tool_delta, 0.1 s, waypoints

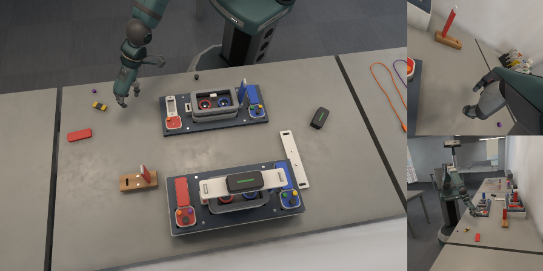R -234 755 453, -3 100 -1, -59 -3 -80, 25, tips 15 19 124, 15 74 125, 6 44 74. Base. Camera 826, 3 92 39, 100 -3 0

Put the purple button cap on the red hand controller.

R462508504500500506501t500500500i500500500m500500498 B500500500
